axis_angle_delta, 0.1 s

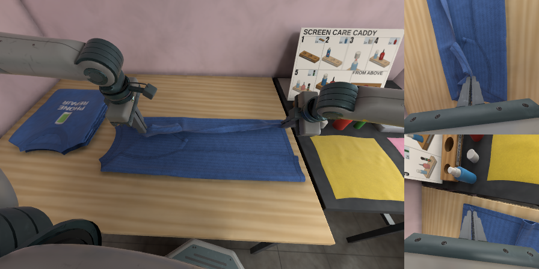R 645 -170 50, 50 11 -86, -84 -18 -51, 4. L 446 312 102, 20 5 -98, -96 -21 -20, 4. Base. Head 15 50. Camera 129 21 528, 62 17 -77, 26 -97 0

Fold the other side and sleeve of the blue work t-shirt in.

right position: -0.6 -0.2 -0.9; rotation: 0.25 -0.97 0.00 2.9; gripper: 0.0
left position: -1.7 -0.3 -2.6; rotation: -0.27 0.96 0.00 1.6; gripper: 0.0
base: 0.0 0.0 0.0
